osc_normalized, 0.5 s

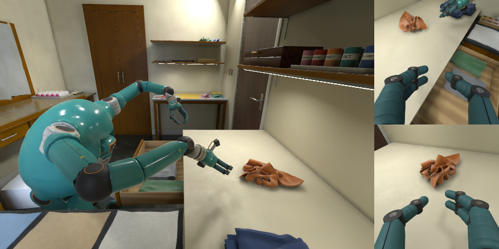R 728 -193 915, 76 30 -58, 37 -93 1, 32, tips 0 -25 145, 12 24 146, -12 24 146. L 538 184 985, 37 -64 -68, -87 -50 0, 32, tips 0 25 145, 12 -24 146, -12 -25 146. Base. Camera 539 -816 1347, 3 93 -36, 100 -3 1

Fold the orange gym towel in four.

[0.155, 0.091, -0.129, 0.000, 0.000, 0.000, 0.30, 0.000, -0.038, 0.000, 0.000, 0.038, 0.000, 0.000, 0.038, 0.000, 0.000, 0.000, 0.000, 0.000, 0.000, 0.000, 0.49, 0.000, 0.000, 0.000, 0.000, 0.000, 0.000, 0.000, 0.000, 0.000, 0.000, 0.000, 0.000]
